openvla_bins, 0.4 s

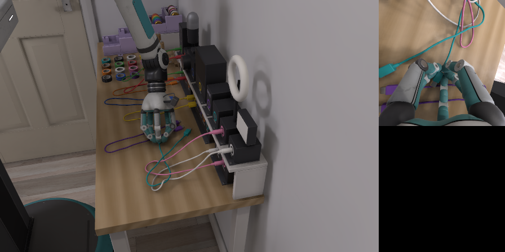R -97 41 1048, 5 100 7, -96 3 29, 15, tips 0 -13 144, 11 -4 143, 8 11 143, -6 19 146, -16 -10 146. Base. Camera 682, -2 -80 -60

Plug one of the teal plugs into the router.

128 128 128 128 128 128 33 128 125 128 129 127 128 129 129 129 126 130 129 126 127 129 128 128 128
